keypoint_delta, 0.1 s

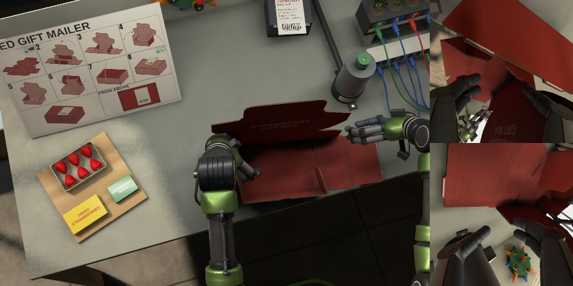R 362 1298 443, -75 63 18, -59 -53 -61, 38, tips 0 -27 145, 12 28 146, -12 28 146. L 71 1270 354, 46 88 12, -47 13 87, 69, tips 0 43 145, 12 -43 147, -12 -43 147. Base. Camera 2168, 0 95 30, 100 0 0

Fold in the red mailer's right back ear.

R511521513483480506491477518t500503500i500497500m500497500 L499515503500506497508494482t500509501i500500500m500500500 B500500500
